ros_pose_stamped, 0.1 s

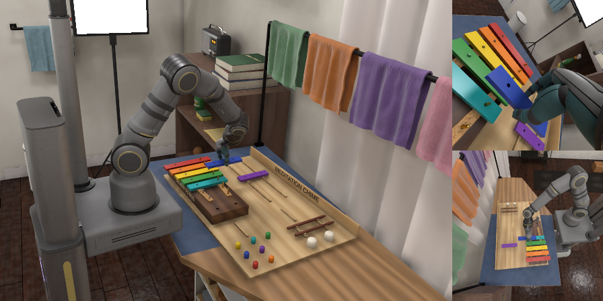R 437 128 134, 12 0 -99, 1 100 0, 15, tips 13 20 105, 13 59 105, 6 37 57. Base. Camera -250 -1035 838, 46 77 -44, 87 -49 4
pose: {position: {x: 0.4365, y: 0.1284, z: 0.1336}, orientation: {x: 0.004, y: 0.998, z: -0.001, w: 0.061}}
gripper: {position: 0.0148}
thumb: {thumb_x: 0.0127, thumb_y: 0.0204, thumb_z: 0.1048}
index: {index_x: 0.0126, index_y: 0.0591, index_z: 0.1052}
middle: {middle_x: 0.0057, middle_y: 0.0366, middle_z: 0.0571}
base: {forward: 0.0000, left: 0.0000, turn_left: 0.000}

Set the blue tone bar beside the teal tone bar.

pose: {position: {x: 0.3895, y: 0.0924, z: 0.1262}, orientation: {x: 0.002, y: 0.998, z: -0.002, w: 0.057}}
gripper: {position: 0.0006}
thumb: {thumb_x: 0.0135, thumb_y: 0.0264, thumb_z: 0.1039}
index: {index_x: 0.0137, index_y: 0.0543, index_z: 0.1044}
middle: {middle_x: 0.0057, middle_y: 0.0366, middle_z: 0.0576}
